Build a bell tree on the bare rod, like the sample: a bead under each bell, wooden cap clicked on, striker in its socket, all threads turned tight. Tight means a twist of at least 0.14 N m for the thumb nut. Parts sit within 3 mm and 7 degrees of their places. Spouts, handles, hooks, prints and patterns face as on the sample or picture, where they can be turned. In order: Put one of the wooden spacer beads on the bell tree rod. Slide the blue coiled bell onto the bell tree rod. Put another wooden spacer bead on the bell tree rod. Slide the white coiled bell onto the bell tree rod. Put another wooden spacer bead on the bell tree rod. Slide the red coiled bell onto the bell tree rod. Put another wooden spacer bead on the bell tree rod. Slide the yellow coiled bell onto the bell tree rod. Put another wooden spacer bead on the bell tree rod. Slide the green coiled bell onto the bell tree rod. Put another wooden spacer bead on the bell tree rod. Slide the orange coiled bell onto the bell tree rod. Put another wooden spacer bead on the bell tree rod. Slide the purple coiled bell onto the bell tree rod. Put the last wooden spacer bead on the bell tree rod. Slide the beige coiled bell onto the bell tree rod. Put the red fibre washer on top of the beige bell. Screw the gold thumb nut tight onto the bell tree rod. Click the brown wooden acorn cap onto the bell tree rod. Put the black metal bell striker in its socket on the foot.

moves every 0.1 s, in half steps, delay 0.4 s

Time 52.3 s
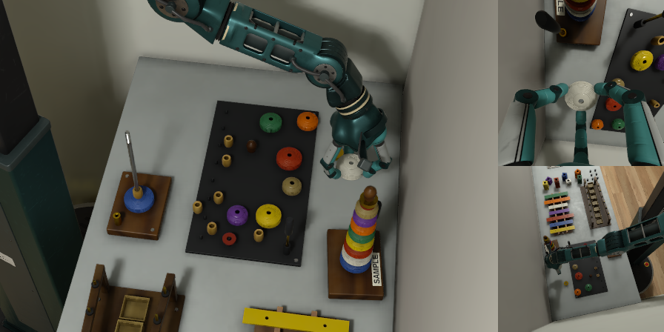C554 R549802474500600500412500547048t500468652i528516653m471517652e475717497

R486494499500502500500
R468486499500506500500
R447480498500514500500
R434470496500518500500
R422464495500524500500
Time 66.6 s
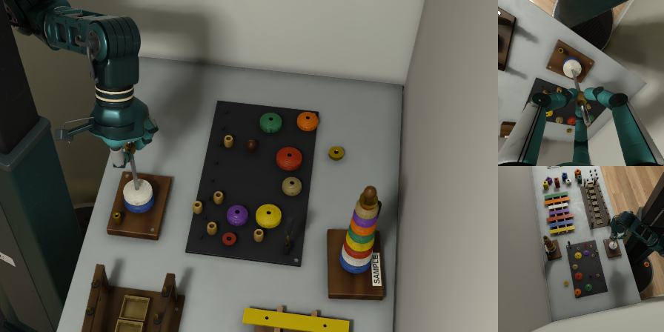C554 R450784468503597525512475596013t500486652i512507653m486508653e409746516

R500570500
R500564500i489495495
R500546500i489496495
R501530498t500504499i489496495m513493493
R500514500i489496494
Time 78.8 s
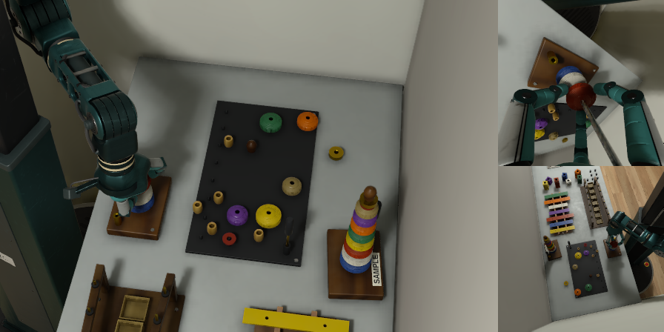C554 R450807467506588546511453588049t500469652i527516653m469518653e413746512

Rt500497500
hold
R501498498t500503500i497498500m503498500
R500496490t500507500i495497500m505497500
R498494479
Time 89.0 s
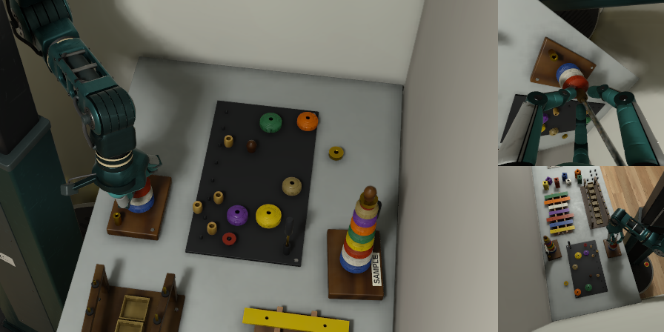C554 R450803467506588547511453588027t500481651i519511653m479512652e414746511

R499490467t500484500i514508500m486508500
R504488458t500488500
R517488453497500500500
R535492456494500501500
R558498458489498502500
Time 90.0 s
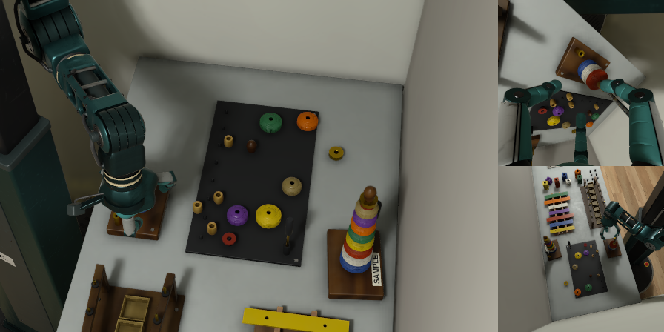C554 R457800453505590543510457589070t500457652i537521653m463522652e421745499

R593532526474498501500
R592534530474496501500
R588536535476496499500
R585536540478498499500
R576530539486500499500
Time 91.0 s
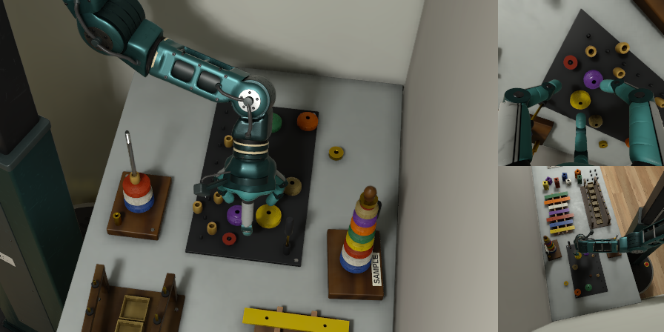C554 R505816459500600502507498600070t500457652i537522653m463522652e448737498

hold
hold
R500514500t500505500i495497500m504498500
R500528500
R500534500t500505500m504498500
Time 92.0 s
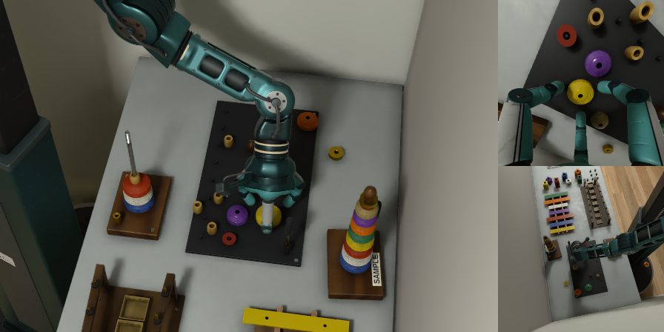C554 R512823462500600500507500600061t500461652i533519653m466520652e460730497

Rt500505500i495497500m504498500
Rt500502500i498499500m504498500
Rt500502499i496498498m503498499
Rt500506498i492495496m508496497
Rt500508497i489494495m510494496
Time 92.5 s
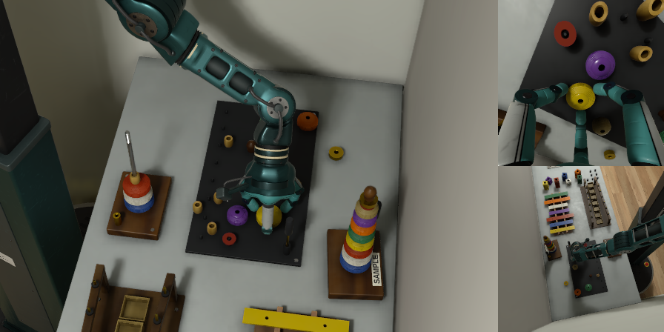C554 R512826462500600500507500600047t500469652i526515653m471517652e463728496

Ri490494496
R500496500
R500486500
R497470500
R493452500
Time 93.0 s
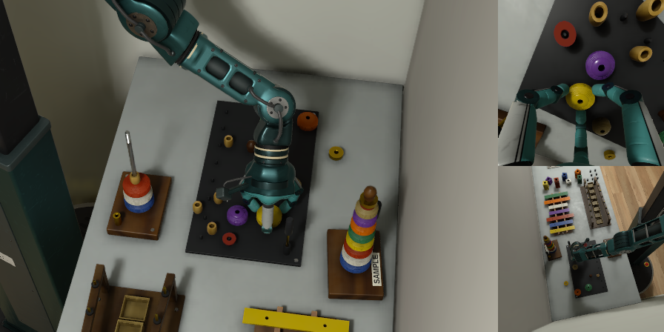C554 R512826462500600500507500600043t500470652i525514652m473516652e463728496

R484438501
R472428501
R456420502502502501500
R440418503
R433420503500502500500
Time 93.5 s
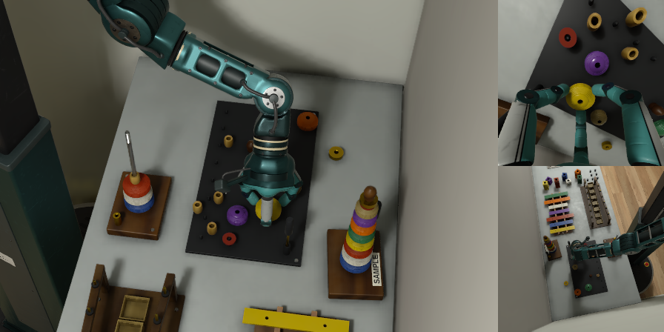C554 R511818462500600500507500600043t500470652i525514652m473516652e456733498

R429424502
R428424504500502500500
R428426504
R428426504500504503500
R425426504
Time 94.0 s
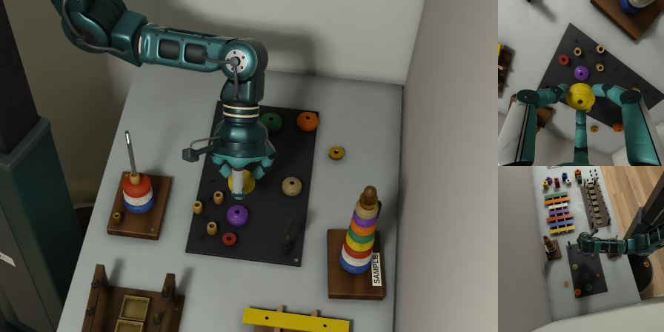C554 R497797463501600500508500600043t500470652i525514652m473516652e438742503

R425430504
R420438508500502500500
R413446510
R412460512500502503500
R419478512500502503500
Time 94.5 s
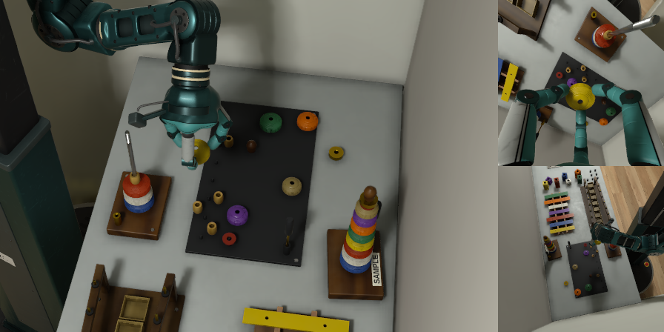C554 R477777465500600500510500599043t500470652i525514652m473516652e424745507

R434490511
R457498508
R478500503
R492500501
hold
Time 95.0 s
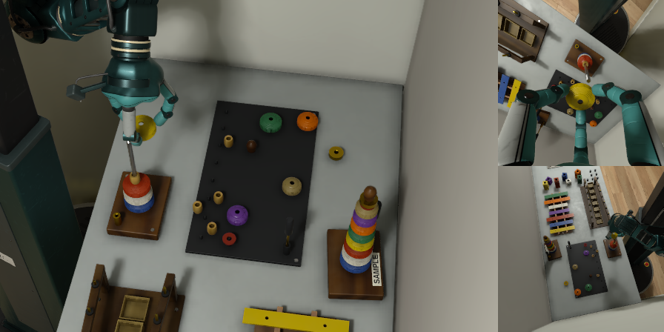C554 R457767467501600500512500599043t500470652i525514652m473516652e412746513

hold
R498508499
R496516499
R497522500
R500524500
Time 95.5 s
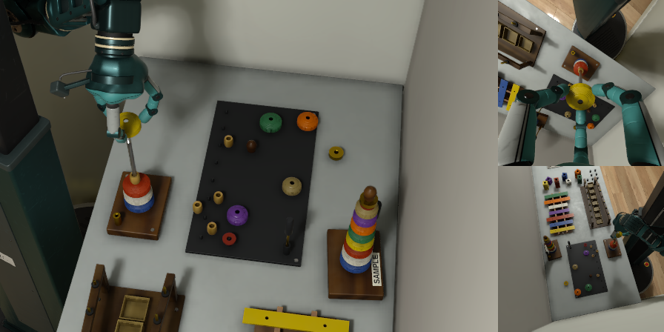C554 R451766469500600500512500599043t500470652i525514652m473516652e407746516

R500524500
R500522500
R500520500
R500520500
R501528498508500499500
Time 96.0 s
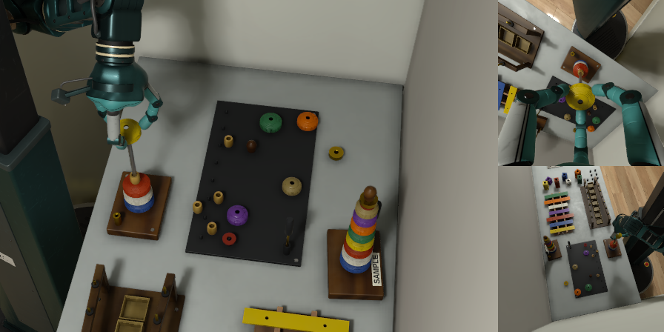C554 R450770468500600500512500599043t500470652i525514652m473516652e405745518

R500538497520500497500
R501542496528500496500
R501540496532500497500
R499536494535500496500i491494497
R498536496535500496500
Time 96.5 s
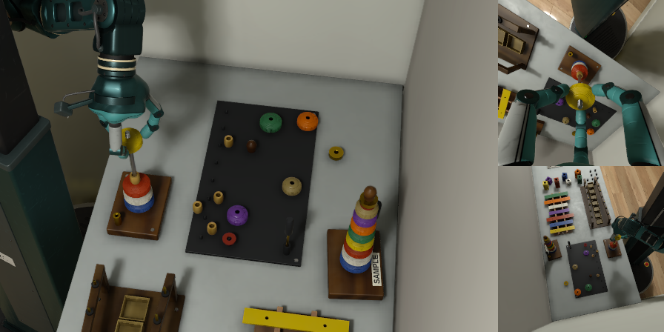C554 R450778469500600505512495599043t500470652i525514652m473516652e403745519

R498542496535500496500
R499546494532500497500
R500554497520500497500
R500560500508500499500
R499552502t500504499i490494496m511493496
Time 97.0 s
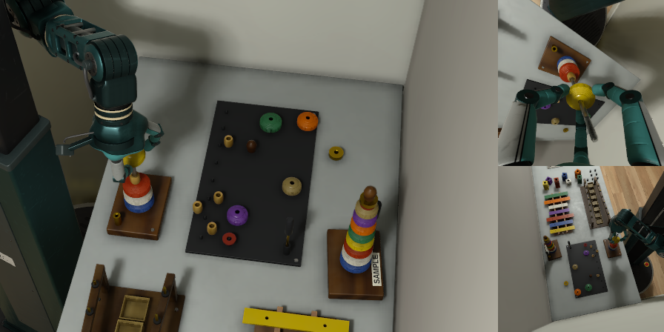C554 R450789469504594535511465593043t500471652i525514652m473516652e410746516

R499536502
R499520502m510494496
hold
hold
hold
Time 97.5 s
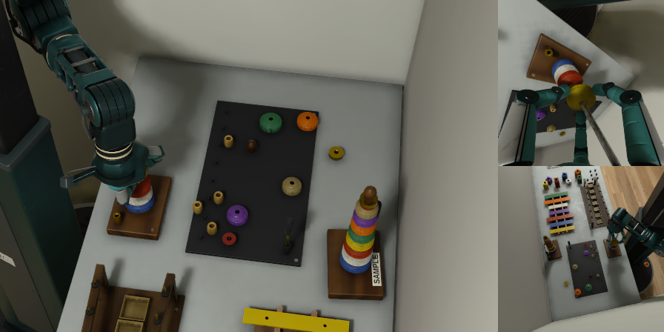C554 R450800468506588547510452587043t500472651i525515652m472516652e413746511

R500502500t500504499i492496497m508495497
Rt500501500i497499499m503498499
R500500497t500499500i501500500m499500500
R499496492t500498500i501501500m499501500
R498486489t500498500i502501500m499501500
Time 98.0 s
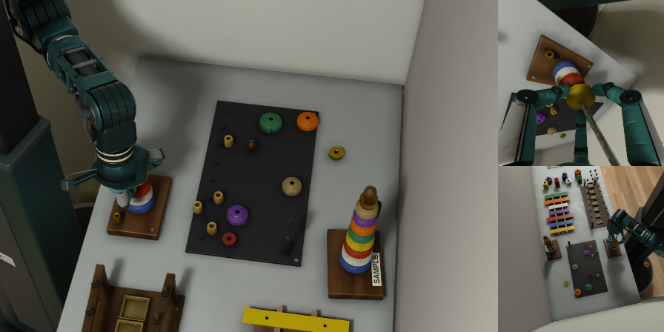C554 R450802468506588547510453588043t500472651i525514652m472516652e413746512

R498478489t500497500i502501500m499501500
R499484494t500495500i505503500m497502499
R500494497t500495501i505503500m498501500
Rt500496501
Rt500497501
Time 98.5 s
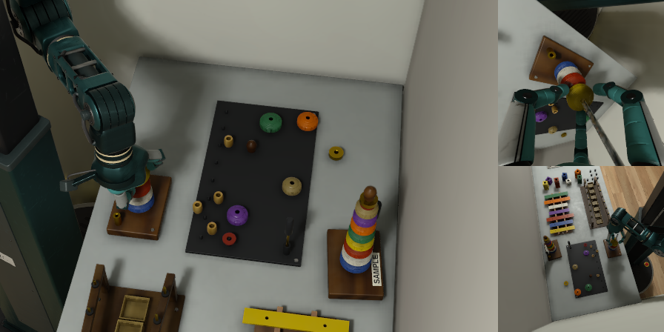C554 R450800467506588547511453587048t500470651i527516653m469518653e414746511

Rt500502501i497498500m502499500
R500496490t500504500i495497500m504497500
R498492479t500505500
R498490466t500505500i495497500m504497500
R498490462t500504500m504497500
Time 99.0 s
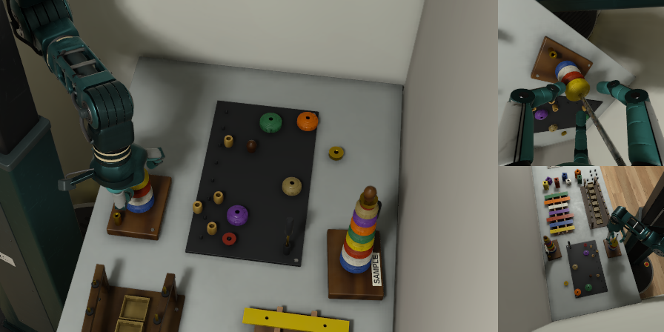C554 R450799466506588547511453587058t500464652i532519653m467519653e414746510

R513494462497500500500t500501500i498499500m501499500
R527500470t500508497i490494496m510494496
R549506481492502501500t500501500i499500500m502499500
R568512493487502501500t500505499i494496498m506496498
R579520511484502501500t500497502i504502502m497502502
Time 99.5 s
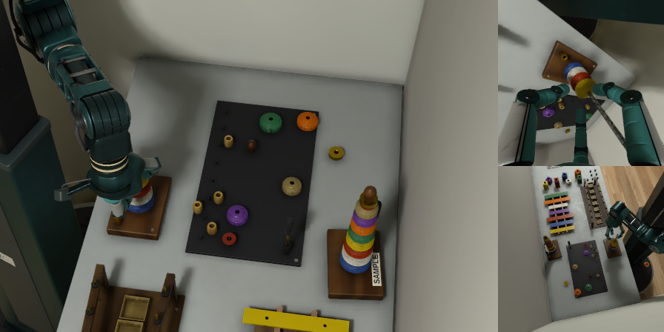C554 R450797459506588547511453587043t500471652i525515653m473516652e417746506

R585526530480502503500m498501501
R581528552478502503500t500497501
R572528568476502502500
R559530581476502502500
R551530590476504502500
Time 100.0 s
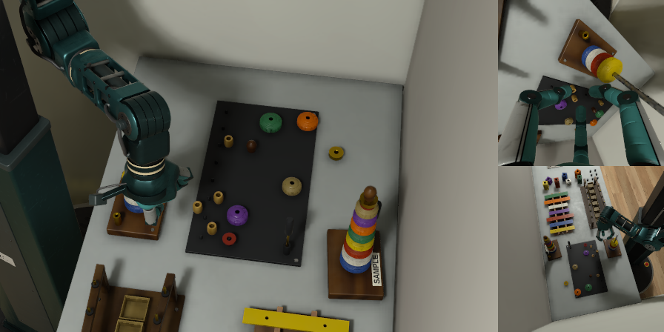C554 R466800457505592538512462592035t500474652i521512652m477513652e422745501

R543528594476504502500
R536528596479502502500
R532530598482502501500
R528530597483502503500
R525526588489502502500
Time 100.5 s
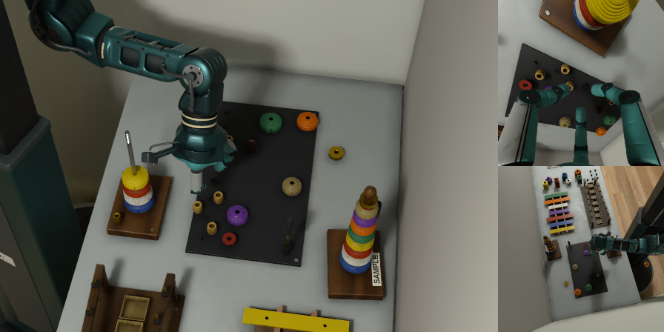C554 R482808474502598518515482597039t500472653i524514653m476514652e423745507

R521524575494502501500
R515518551
R509512532
R505504514
hold
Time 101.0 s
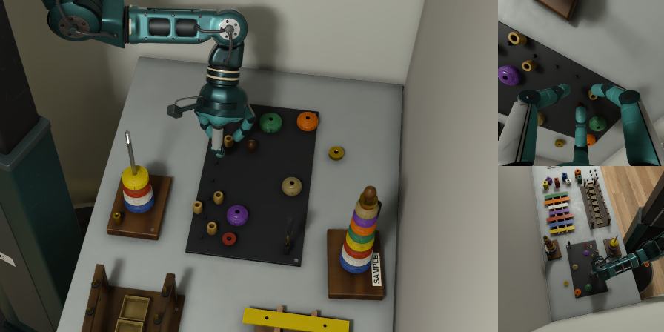C554 R491816500500600500517500599039t500472653i524514653m476514652e428745513

R500500500
hold
R500502500t500503500i497498500m502499500
R500516500t500506500i495497500m504498500
R500528500
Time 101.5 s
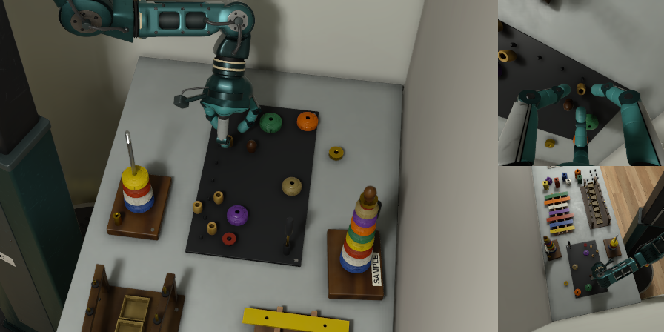C554 R492818506500600500517500598039t500472653i524514653m476514652e432744515

R499532502t500506500i495497500m504498500
R502528501t500505500i495497500m504498500
R500520500t500505500i495497500m504498500
Rt500505500i495497500m504498500
R500502500t500505500i495497500m504498500
Rt500505500i495497500m504498500
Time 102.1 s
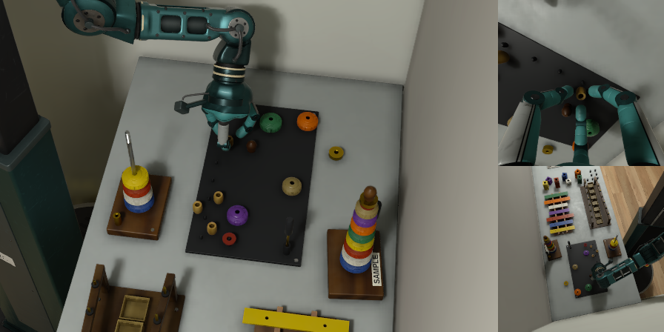C554 R492823506499600500517500598029t500478653i519511653m479512652e434743515

Rt500506499i495497499m504498500
Rt500502499i497498498m502499499
Rt500505497i493496495m506496496
Rt500508496i489494493m510494494
Rt500508496
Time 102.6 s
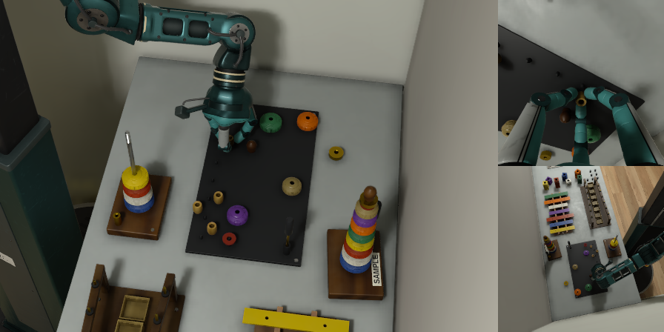C554 R492826506500600500517500598016t500485653i513507653m484509653e435743515

Ri490494495
R500498500
R500486500
R498470499
R495444494
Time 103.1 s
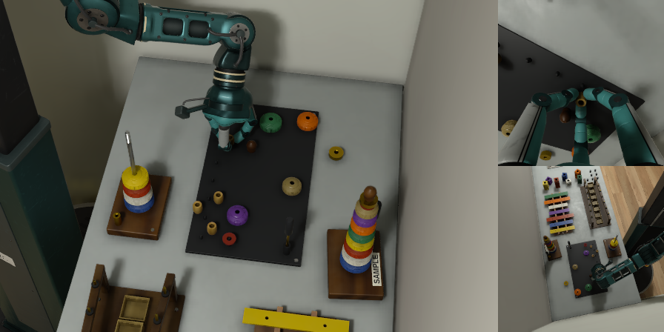C554 R492826506500600500517500598013t500486652i512507652m485509652e435743515

R489422487
R482412477500498500500
R474410468
R467414461500498500500
R463418456
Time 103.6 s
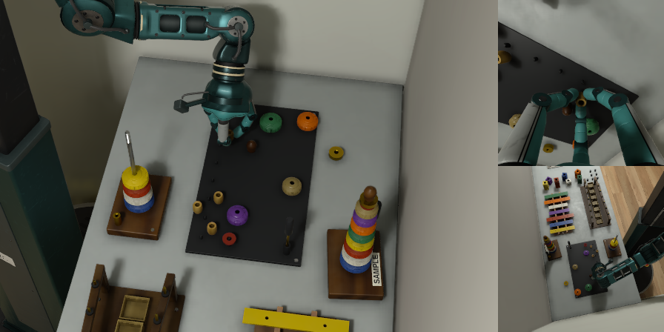C554 R492819506500600500517500598013t500487652i511507652m485509652e432744515

R460422450499498502500
R458424449499498502500
R454428448499498502500
R449432448499498502500
R445438447500498500500
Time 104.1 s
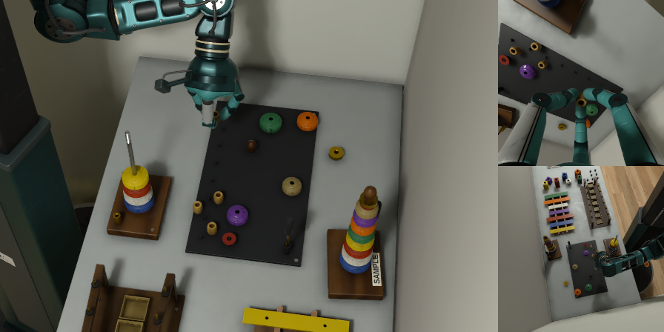C554 R486798498501600500516499599013t500487652i511507652m485509652e422745512

R442442447500498500500
R438448447499498502500
R432456447499498502500
R432470455499498502500
R438480462
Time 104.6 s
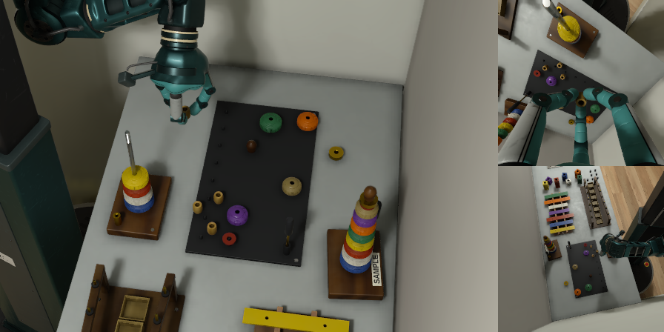C554 R472777483500600501514499599013t500487652i511507652m485509652e415746512

R455490474
R472498484
R486502495
R497500498i490496495
hold
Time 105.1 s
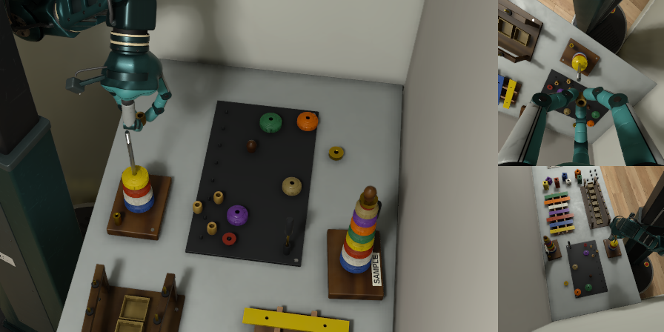C554 R455767471500600501512499599013t500487652i511507652m485509652e409746514

hold
R498502499
R497504498
R497508498
R498512499i490496495
